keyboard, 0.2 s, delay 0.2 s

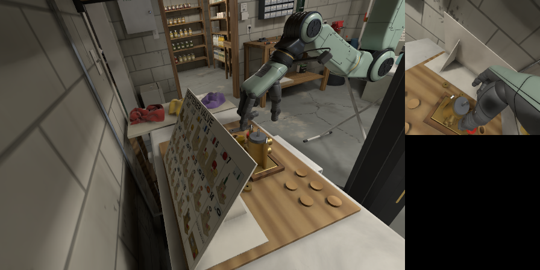R 136 288 487, -2 100 -1, -95 -2 -31, 68, tips 19 1 150, 25 115 151, 6 61 123, -13 48 79. Base. Camera 476, -7 55 83, 99 13 0

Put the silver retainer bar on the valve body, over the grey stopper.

> z15 middle 0 0 -2
